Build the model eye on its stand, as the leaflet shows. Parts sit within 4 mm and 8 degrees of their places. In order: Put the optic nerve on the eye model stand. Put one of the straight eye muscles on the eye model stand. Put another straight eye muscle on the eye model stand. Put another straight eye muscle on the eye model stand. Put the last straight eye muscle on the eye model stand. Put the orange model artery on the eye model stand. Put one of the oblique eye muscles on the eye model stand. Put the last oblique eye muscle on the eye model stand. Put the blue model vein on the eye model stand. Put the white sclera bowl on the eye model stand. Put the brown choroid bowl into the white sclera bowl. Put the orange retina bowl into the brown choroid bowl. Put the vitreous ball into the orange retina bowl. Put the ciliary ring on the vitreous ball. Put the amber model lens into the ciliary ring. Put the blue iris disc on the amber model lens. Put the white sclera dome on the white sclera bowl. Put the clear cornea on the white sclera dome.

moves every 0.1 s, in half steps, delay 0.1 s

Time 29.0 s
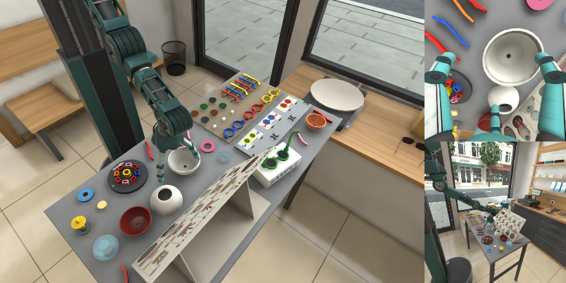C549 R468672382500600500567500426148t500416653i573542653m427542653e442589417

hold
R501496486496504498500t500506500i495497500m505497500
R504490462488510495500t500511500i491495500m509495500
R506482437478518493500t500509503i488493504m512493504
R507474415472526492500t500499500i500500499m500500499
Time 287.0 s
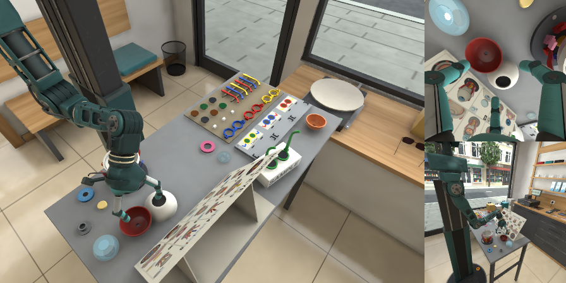C549 R447667333502600499536500593095t500442653i547527653m453527653e396614388

R486538464505508509500t500498500i505503500m494503500
R493524485500504504500
R499508498498502501500
hold
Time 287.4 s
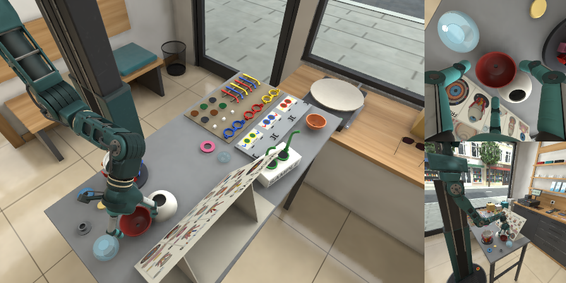C549 R446671330500600500539500592101t500441653i551529653m449529653e399612384

R499500503
hold
R500506500
R501514502
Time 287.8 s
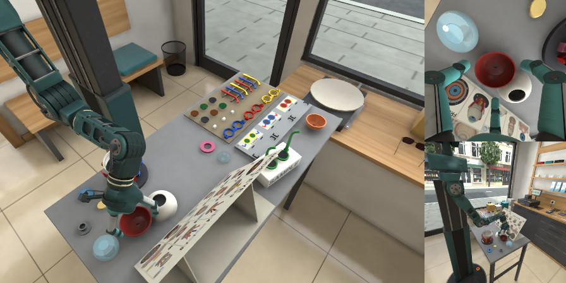C549 R446672330500600500539500592102t500441653i551530653m449530653e399612384

R501518502
R503518501
R500516500
R500514500
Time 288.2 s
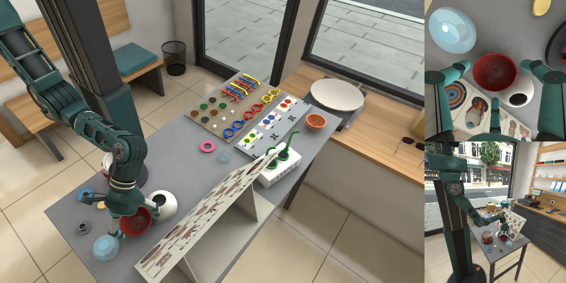C549 R446676331500600500539500592102t500441653i551530653m449530653e399612384

R500510500
R500506500
hold
hold
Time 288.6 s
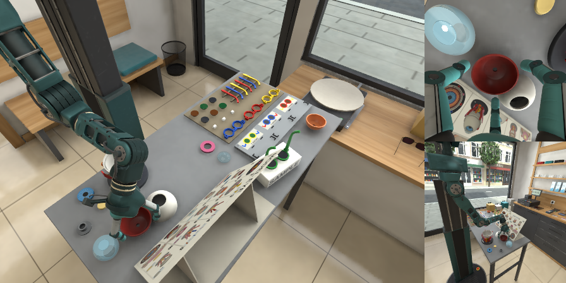C549 R446677331500600500539500592102t500441653i551530653m449530653e399612384

R500500500
hold
Rt500504500i498499500m502499500
Rt500506500i497498500m504498500
hold
Ri497498500m504498500
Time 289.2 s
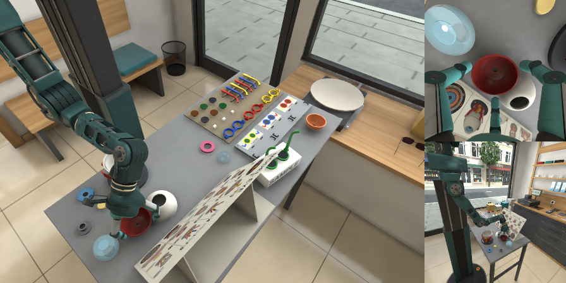C549 R446677331500600500539500592094t500446653i549528653m452528653e399612384

Rt500502500i496498500m504498500
Rt500504500m504498500
Rt500504500i496498500m504498500
Rt500505500i496498500m504498500
Rt500505500i496498500m504498500
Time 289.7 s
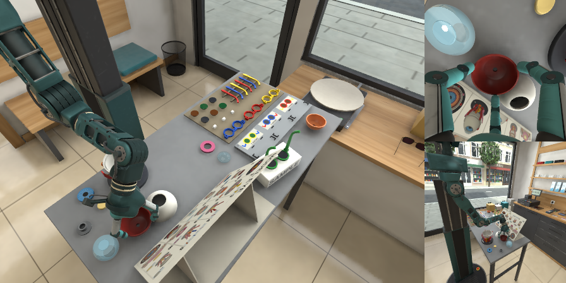C549 R446677331500600500539500592083t500451653i544525653m457525653e399612384

Rt500500499i496498500m500500499
Rt500502499i497498499m503498499
Rt500505499i493496499m508496499
Rt500507500i492496499m509495499
Rt500508500i491495499m509495499
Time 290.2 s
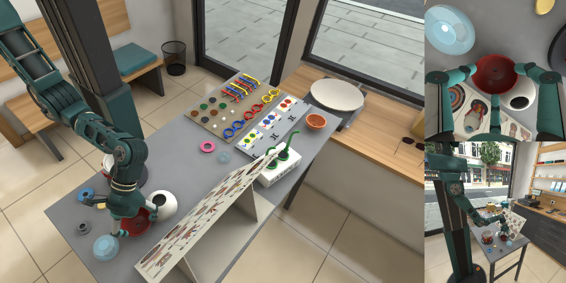C549 R446677331500600500539500592072t500457652i539523652m461522652e399612384

Rt500507499i491495498m509495498
Rt500507499i490494498m511494498
Ri489494498
hold
R500496500
R500488500
R500476500
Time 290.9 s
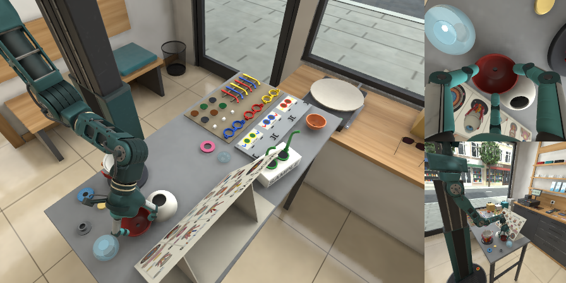C549 R446676330500600500539500592071t500458652i539522652m461522652e399612384

R498468501
R498462501
R500462500
R500476500
